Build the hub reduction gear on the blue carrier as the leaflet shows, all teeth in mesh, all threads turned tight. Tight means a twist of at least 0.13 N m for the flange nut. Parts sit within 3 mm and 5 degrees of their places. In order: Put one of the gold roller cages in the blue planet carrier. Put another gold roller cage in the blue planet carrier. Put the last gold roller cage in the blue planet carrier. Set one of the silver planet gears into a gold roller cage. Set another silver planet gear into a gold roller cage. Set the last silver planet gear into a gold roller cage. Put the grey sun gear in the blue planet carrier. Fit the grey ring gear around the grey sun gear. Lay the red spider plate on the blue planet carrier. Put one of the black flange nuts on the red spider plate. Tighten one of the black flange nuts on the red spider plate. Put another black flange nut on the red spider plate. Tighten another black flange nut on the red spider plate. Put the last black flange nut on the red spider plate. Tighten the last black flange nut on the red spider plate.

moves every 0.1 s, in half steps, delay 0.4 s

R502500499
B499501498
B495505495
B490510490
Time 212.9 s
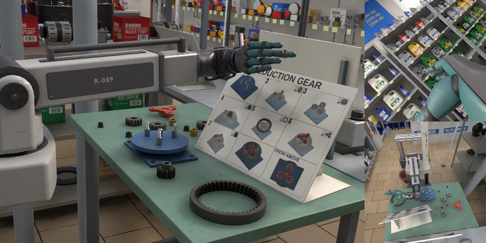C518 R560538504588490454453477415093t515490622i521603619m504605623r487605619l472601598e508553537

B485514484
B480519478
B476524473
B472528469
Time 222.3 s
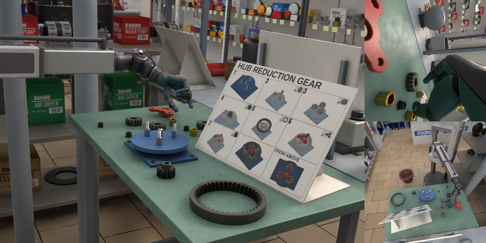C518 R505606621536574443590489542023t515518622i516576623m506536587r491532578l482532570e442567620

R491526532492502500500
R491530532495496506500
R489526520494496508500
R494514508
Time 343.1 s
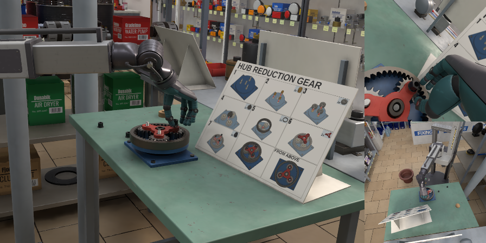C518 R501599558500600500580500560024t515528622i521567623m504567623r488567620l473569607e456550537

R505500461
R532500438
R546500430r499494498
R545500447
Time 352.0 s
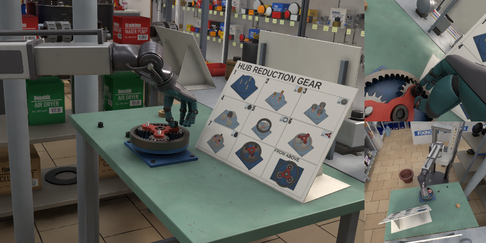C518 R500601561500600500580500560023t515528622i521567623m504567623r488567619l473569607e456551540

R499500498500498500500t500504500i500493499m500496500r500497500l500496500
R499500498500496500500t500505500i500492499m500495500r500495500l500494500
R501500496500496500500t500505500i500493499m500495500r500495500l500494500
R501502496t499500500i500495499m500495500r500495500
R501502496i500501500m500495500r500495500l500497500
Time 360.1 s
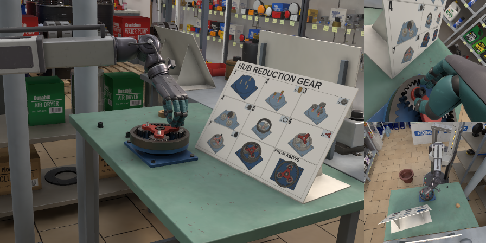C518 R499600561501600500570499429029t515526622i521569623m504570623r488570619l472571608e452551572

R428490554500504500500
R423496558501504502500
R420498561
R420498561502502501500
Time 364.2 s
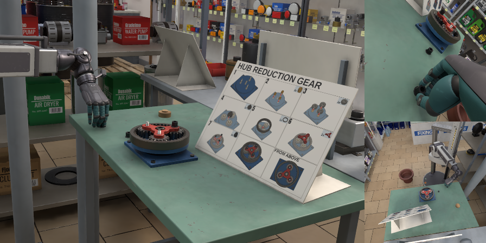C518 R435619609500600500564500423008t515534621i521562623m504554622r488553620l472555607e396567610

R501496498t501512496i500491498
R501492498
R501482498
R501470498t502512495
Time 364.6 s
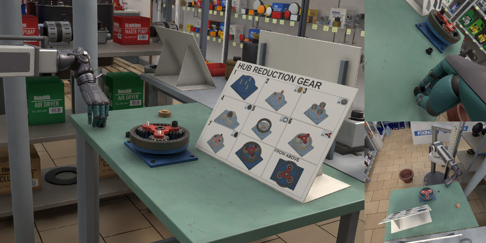C518 R435619609500600500564500423008t515534621i521561623m504553622r488553620l472555607e396567610

R503452497500496500500t502513495
R506436492500492500500
R517424480500488500500t502514495i499490497m500497498
R528420469500486500500t502515494i499489497
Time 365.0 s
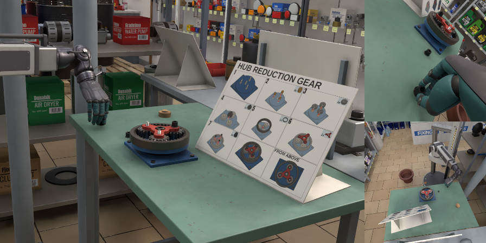C518 R435616609500600500564500423007t515535622i521561622m504552623r488551620l472554607e396565610

R542432452500484500500t502516494i499488497m501496498l500499500
R555450438500482500500r500499500
R565470429500480500500i499486496
R568488426500480500500
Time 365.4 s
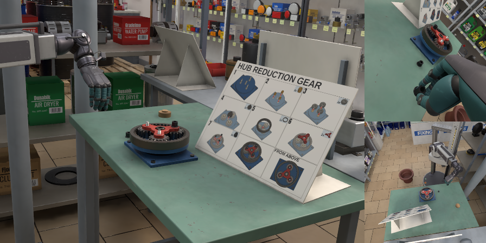C518 R437602606500600500569500428006t515535621i521561623m504552622r488551620l472554607e396554608

R571496423499480498500
R571498423499482498500
R570500425499482498500t503515495m500499500
R566502426499482498500
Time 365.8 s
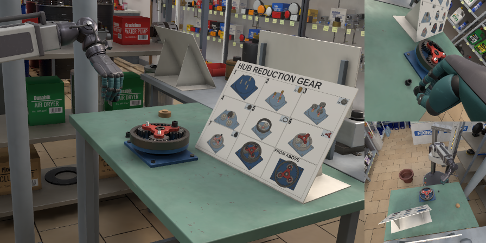C518 R449592593499600500579501438005t515536621i522562623m505550622r488550620l472553607e403545595

R559504432499486498500
R555506440499488498500
R548510450500490500500
R536514460500492500500
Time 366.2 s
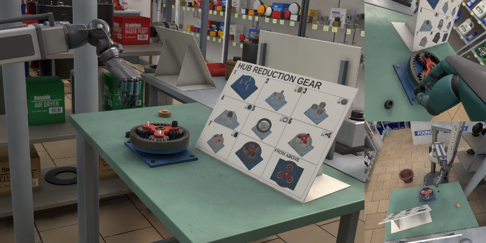C518 R464592577499600500587501450005t515536621i522562623m504551622r488550620l472553607e414544579

R523518472499494498500
R514518483
R506512492
hold
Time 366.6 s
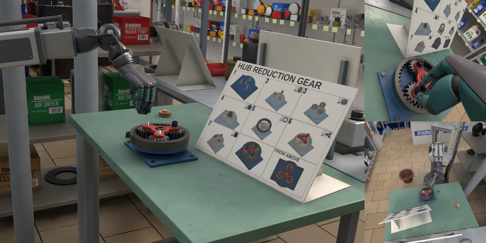C518 R475593565499600500591501458005t515536621i522562623m504551622r488550620l472553607e424545567

hold
hold
R499502496501500498500
R496504495501498496500
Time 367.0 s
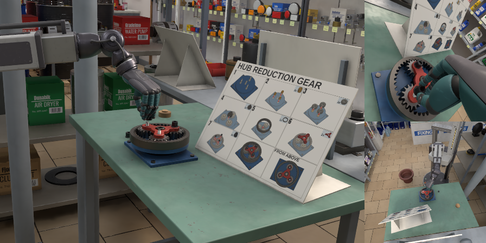C518 R478596562500600500592500460005t515536621i522562623m504551622r488550620l472553607e427548564

R496506493500498494500
R498510494
R501510496
R501510498
R501508498
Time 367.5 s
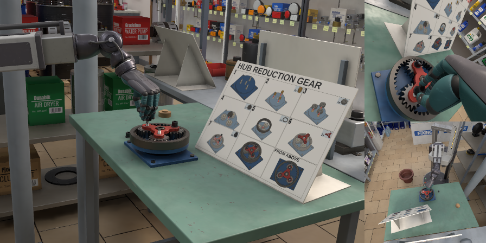C518 R478597562502600500592498460005t515536621i522562623m504551622r488550620l472553607e425549563

R501504498
R501500498
hold
hold
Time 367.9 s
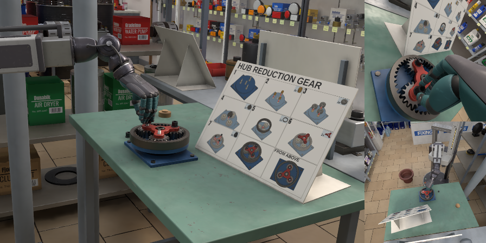C518 R477599561504600500592497461005t515536622i522562623m504551622r488550620l472553607e424551563

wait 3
Rt502509497i499491498
Rt500502500i500498500m500499500
Rt500499500i500501500m500501500r500501500
Rl500501500
Rt500499499i500501500m500502500r500502500l500502500
Ri500501500m500502500r500502500l500502500
Rt500496500i500504500m500506500r500505500l500505501
R502500499t500493501i500510500m500512501r500507500l500507501
Rt500495500i499507499m500517500r500509500l500512501
Rt500497500i499503499r500512500l499510500
Ri500498500m500505500r500508500l501507500
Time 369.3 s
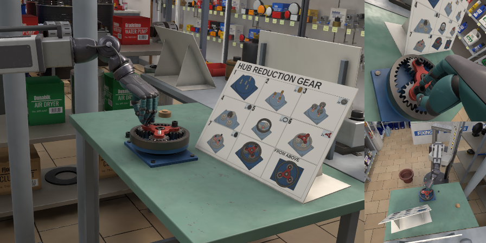C518 R477599561504600500592497461009t515534621i522564623m504551622r488552619l472554607e424551563

Rr500505500
R502500499501502502500i500497500l501502500
R506498507500502506500i500497500m500499500
R513498517500500508500l499502500
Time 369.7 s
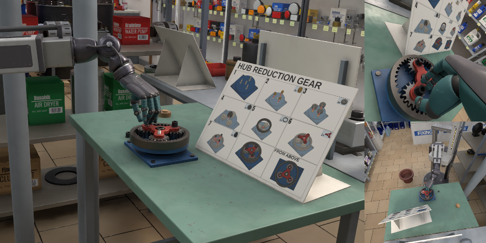C518 R477599562504600500592497461026t515528622i521572623m504568622r488562620l472566608e424551563

R521500527l499502500
R516500535
R504498541
R489498526
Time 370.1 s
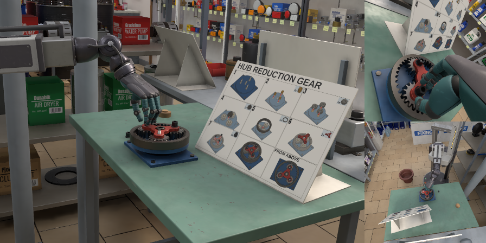C518 R478599562502600500592498460025t515528622i521569623m504568623r488567620l473569608e426551564

R476500482
R467502445
R465500429r500494499
R477500436m499493499r500496499
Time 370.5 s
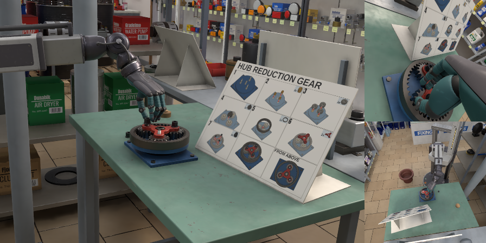C518 R480599570500600500592500460024t515528622i521567623m504568623r488567620l472571608e429550571

R508500462i498493499r500499500
R535500504i499493499
R543500548i500498500
R533500570m500501500
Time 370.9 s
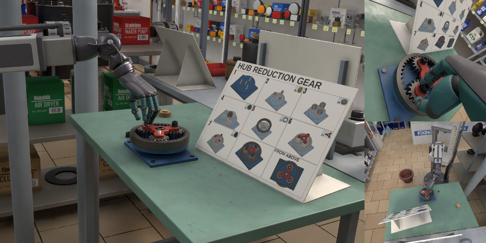C518 R475599563500600501592500461029t515528622i523573624m505572624r488568620l472571608e423550564

R507500560i500501500
R486500529
R471500479
R465500444
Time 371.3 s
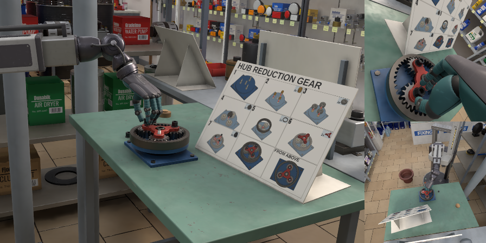C518 R479599563500600500592501460023t515528622i521566623m504566623r488567620l472571608e428550565

R464502427
R479502435m499493498r500496499
R508500462m499494498
R534498502i499493499m500498499r500500499
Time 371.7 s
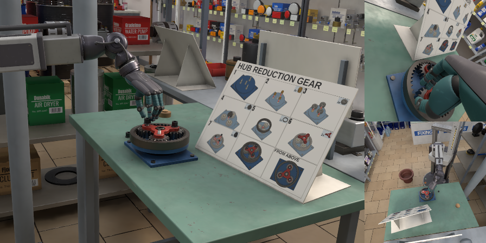C518 R478599570500600500592500460024t515528622i521567623m504567623r488573621l472571608e427550570

R543500548i500498500m500500501r500501500
R533500570
R508500562i500501500
R485502527i500501500
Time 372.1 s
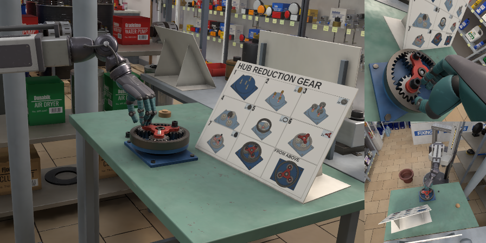C518 R475599558500600501592500460025t515528622i521568623m504567622r488567619l472571608e423550560

R471502479m500500499
R465500444r500499500
R464500427r499494499
R478500433r500495499
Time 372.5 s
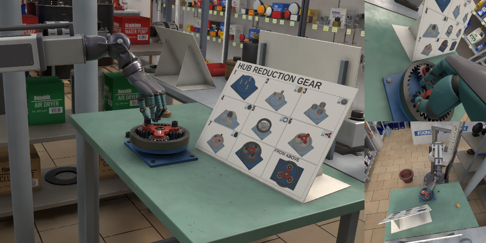C518 R481599569500600500592500460024t515528622i521566623m504567623r488568619l472571608e430550571

R508500462i498493499m500494499r500499500
R534500502i499493499m500499500
R543500548i500498500
R533500570i500500501
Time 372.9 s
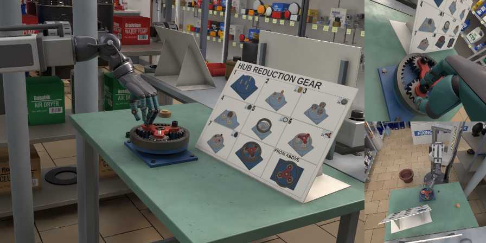C518 R475600563500600501592500461029t515528622i523573624m504572624r488569620l472571608e423550564

R508500562
R485500527
R471500479
R465500444
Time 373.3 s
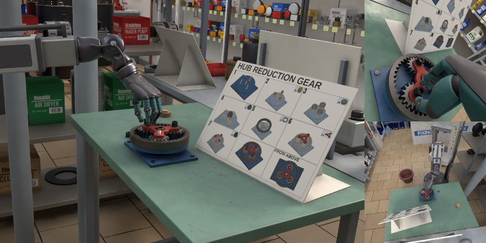C518 R479600563500600500592501460023t515528622i521566623m504567623r487568620l472571608e428550564

R464502427r499494499
R479502435r500496499
R507500460i498495499m500494499
R532500503i499495499m500498500
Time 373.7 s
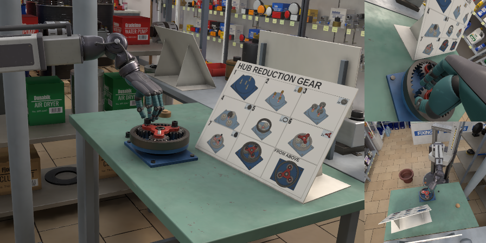C518 R478600570500600500592500460024t515528622i521567623m504567623r488573621l472571608e427550570

R543500548
R533500570m500501500r500501500
R508500562
R486500529
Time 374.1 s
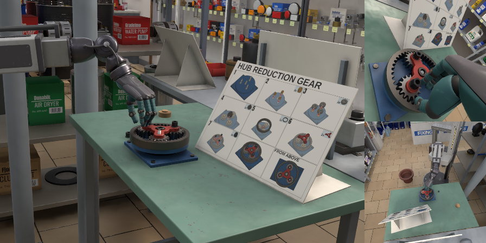C518 R475600558500600501592500460025t515528622i521568623m504567623r487567619l472571608e424551560

R471500479
R465500444r500499500
R464502427r499494499
R479502435m499493498r500496499
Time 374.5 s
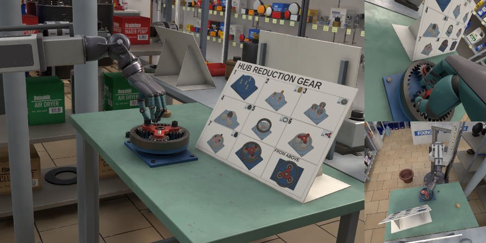C518 R481600571500600500592500460024t515528622i521566623m504567623r488568619l472571608e430551571

R508500462m499494498r500499500
R534498502i500494499m500498499
R543500548i500499500m500500501
R533500570
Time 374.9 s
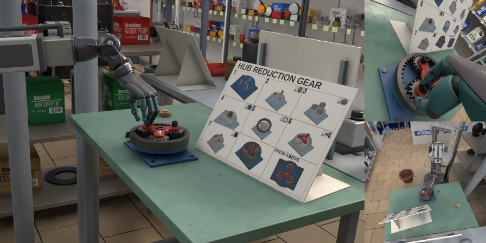C518 R475600563500600501592500461030t515528622i522573624m504572624r487568619l472571608e423551564

R507500560
R486500529
R471502479m500500499
R465502444
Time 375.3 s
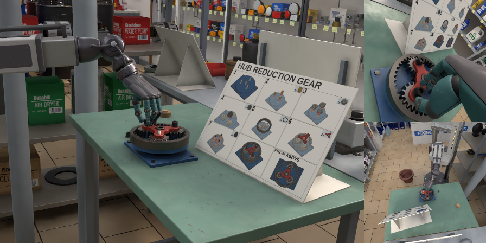C518 R479600563500600500592501460023t515528622i521566623m504567622r487567619l472571608e428551565

R464502427
R479500435r500496499
R507500460m500494499r500499500
R534500502i499494499m500498500
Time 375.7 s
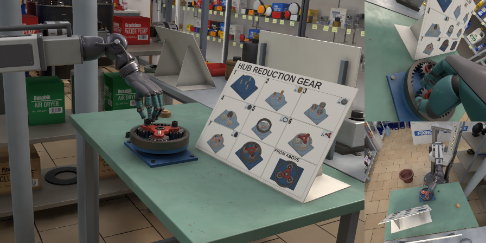C518 R478600570500600500592500460024t515528622i521567623m504567623r488573620l472571608e427551570

R543500548i500499500
R533500570m500501500
R508500562
R485500527
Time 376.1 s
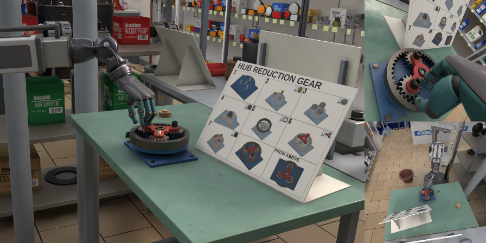C518 R475600558500600501592500460025t515528622i521568623m504567623r488567619l472571608e424551560

R471500479
R465500444
R464502427
R476502434m499493499r500496499
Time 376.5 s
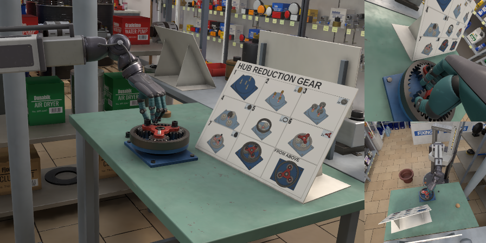C518 R481600571500600500592500460024t515528622i521567623m504567623r488567620l472571608e430551571

R508500462m500494499
R530498495i499494499m500499500r500500499
R531500520i500498500r500501500
R518502526i500500499
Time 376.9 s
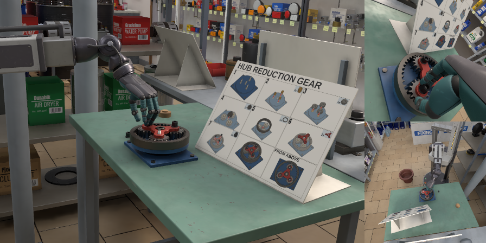C518 R475600563500600501592500461029t515528622i522573624m504572624r487568620l472571608e423551564

R506502515i500501500
hold
hold
R511500517
